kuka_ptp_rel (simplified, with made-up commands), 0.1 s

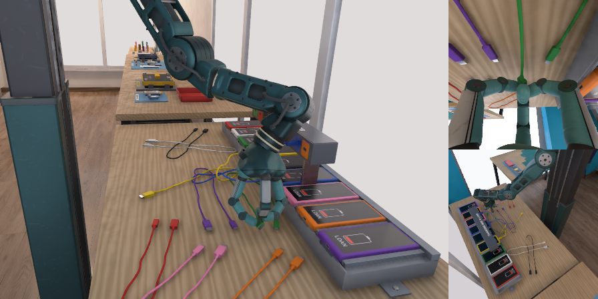R joints 49 32 51 -23 -108 0, 314 -407 36, -10 -44 -89, 75 -62 22, 12, tips 0 -17 140, 10 6 131, 13 -8 120. Torso joints 782. Base. Camera 61 -925 412, 29 89 -36, 95 -30 4

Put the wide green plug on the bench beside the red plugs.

PTP_REL {A1 0.29, A2 -4.04, A3 6.51, A4 -2.16, A5 -1.28, A6 -1.89}
GRIP(0.0)
SET_index({index_x 1.0, index_y 0.0, index_z 0.2})
